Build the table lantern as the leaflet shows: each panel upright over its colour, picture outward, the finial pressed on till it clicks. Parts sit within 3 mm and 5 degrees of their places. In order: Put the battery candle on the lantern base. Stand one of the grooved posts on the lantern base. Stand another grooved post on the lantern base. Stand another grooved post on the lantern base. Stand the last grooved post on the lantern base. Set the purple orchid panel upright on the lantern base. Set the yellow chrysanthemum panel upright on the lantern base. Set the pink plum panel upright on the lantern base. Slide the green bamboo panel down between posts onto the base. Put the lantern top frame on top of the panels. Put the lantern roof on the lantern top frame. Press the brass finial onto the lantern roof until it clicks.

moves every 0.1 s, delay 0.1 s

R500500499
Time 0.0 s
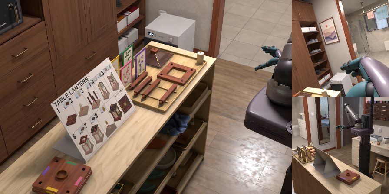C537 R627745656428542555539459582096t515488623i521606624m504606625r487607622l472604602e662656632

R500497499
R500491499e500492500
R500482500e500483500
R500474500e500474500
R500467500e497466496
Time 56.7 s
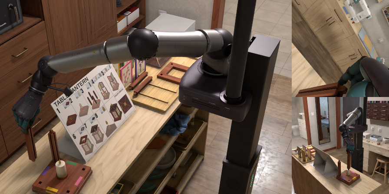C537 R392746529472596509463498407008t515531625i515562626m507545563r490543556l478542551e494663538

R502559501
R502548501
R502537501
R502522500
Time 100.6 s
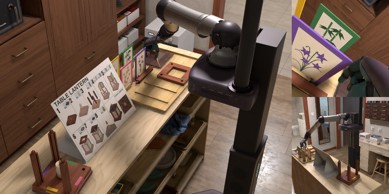C537 R502799747500600499412500547025t515519624i515574626m506543574r490540566l478539560e520692669

hold
R501511498
R501523498
R501535498
R501539499
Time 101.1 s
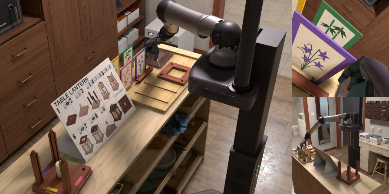C537 R502803747500600499412500547025t515519624i515574626m506543574r490540566l478539560e522697670

R501536499
R501529499
R500518498
hold
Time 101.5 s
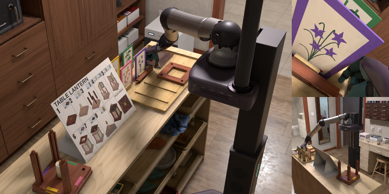C537 R503815747500600499412500547025t515519624i515574626m506543574r490540566l478539560e526706671

hold
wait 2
R501499499
Rt500505500i500494500
hold
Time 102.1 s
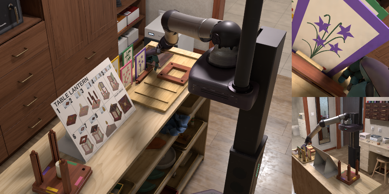C537 R502816747500600499412500547025t515519624i515574626m506543574r490540566l478539560e526707671

Rt500505500i500494500
Rt500505500i500494500
Rt500504500i500494500
Rt500504500i500494500
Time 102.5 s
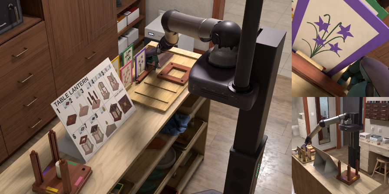C537 R503816747500600499412500547015t515525624i515567626m506543574r490540566l478539560e526707671

Rt500505500i501494500
Rt500505500i501493500
Rt500503499i501495499
Rt500504499i500494498m500500498r500500498l501500498
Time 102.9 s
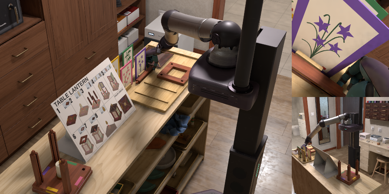C537 R503816747500600499412500547009t515529625i516562627m506543574r490540566l478539560e526706671

R500498499t500504498m500500497r500500497
R500491499i500496498m500500497l501500497
R500482499m500500497r500500497
R501470499
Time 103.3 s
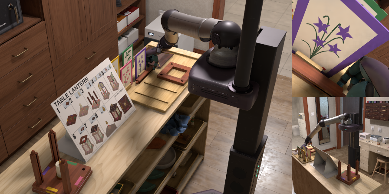C537 R503814747500600499412500547010t515528624i515561625m506544571r490540563l479539557e525705671

R501459499501501499500m500500498r500501498l500501499e482469494
R501450499504501498500
R499445498507500496500
R499443497511500494500
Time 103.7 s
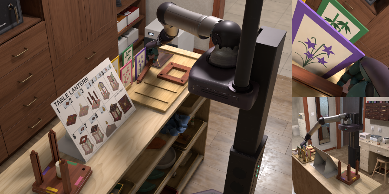C537 R503800747501600503412500548010t515528624i515562625m506544569r490541561l479540555e518693668

R499442496513500492500
R499443495514500491500
R499445495514500492500
R500452496511500494500
